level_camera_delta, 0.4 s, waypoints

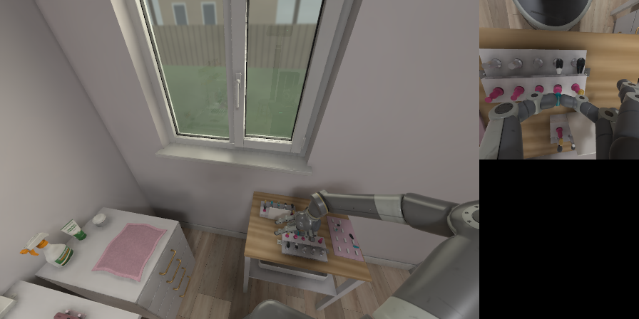R 301 816 416, -14 99 3, -96 -14 22, 4, tips 0 -16 158, 30 110 168, 0 11 160, -30 109 169. Base. Camera 890, 0 62 79, 100 0 0

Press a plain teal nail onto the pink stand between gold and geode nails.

R498504500499500492496t500504498i500498502m500495497r500499501 B500500500
